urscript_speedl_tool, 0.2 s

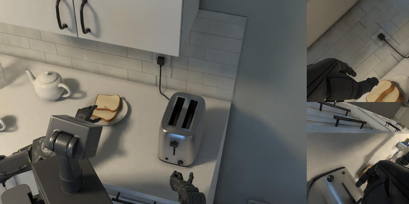R 130 1436 1039, 36 23 90, -87 43 24, 25, tips 12 13 105, 13 65 105, 6 37 62, -9 34 56, -18 33 50. L -248 1470 1370, 24 73 64, -25 68 -69, 15, tips 44 -39 99, 13 -86 103, 4 -46 91, -10 -34 73, -18 -32 57. Camera 2490, 1 71 71, 100 -1 0

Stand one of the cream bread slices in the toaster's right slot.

speedl(in_tool([0.000, 0.000, 0.000, 0.00, 0.00, 0.00]), a=5) # right
rq_move(175) # right
set_thumb([0.000, 0.000, 0.000]) # right
set_index([0.000, 0.000, 0.000]) # right
set_middle([0.000, 0.000, 0.000]) # right
set_ring([0.000, 0.000, 0.000]) # right
set_little([0.000, 0.000, 0.000]) # right
speedl(in_tool([0.000, 0.000, 0.000, 0.00, 0.00, 0.00]), a=5) # left
rq_move(172) # left
set_thumb([-0.031, -0.126, -0.103]) # left
set_index([0.022, -0.055, -0.045]) # left
set_middle([0.004, -0.203, -0.058]) # left
set_ring([-0.015, -0.285, -0.013]) # left
set_little([-0.064, -0.255, 0.037]) # left
